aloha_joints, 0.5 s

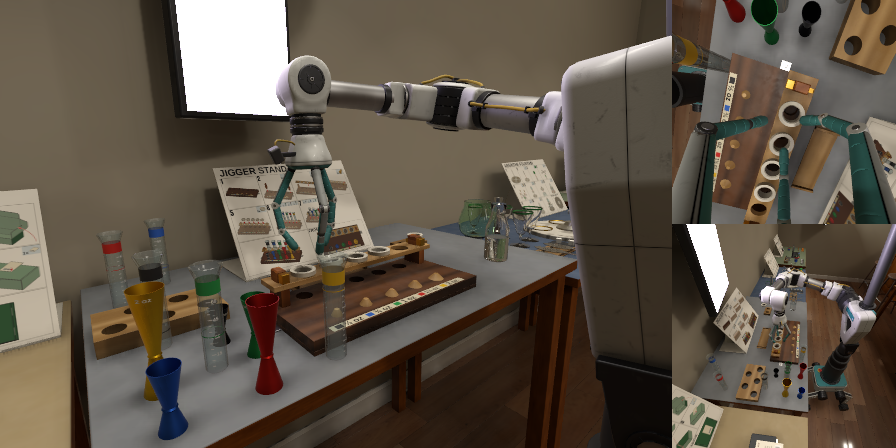R joints 109 20 -90 90 -79 94 -90, 512 39 128, -1 0 -100, 94 -34 -1, 56, tips 0 -34 199, 30 17 199, -30 17 199. Torso joints 252. Base. Camera 4 455 308, 71 -67 -21, -69 -72 -3
[1.895, 0.352, -1.573, 1.573, -1.382, 1.636, -1.564, 0.32, 0.000, -0.034, 0.199, 0.030, 0.017, 0.199, -0.030, 0.017, 0.199, 0.252, 0.000, 0.000, 0.000]

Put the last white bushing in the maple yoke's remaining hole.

[1.892, 0.388, -1.576, 1.586, -1.385, 1.635, -1.544, 0.37, 0.000, -0.038, 0.199, 0.034, 0.019, 0.199, -0.033, 0.019, 0.199, 0.252, 0.000, 0.000, 0.000]
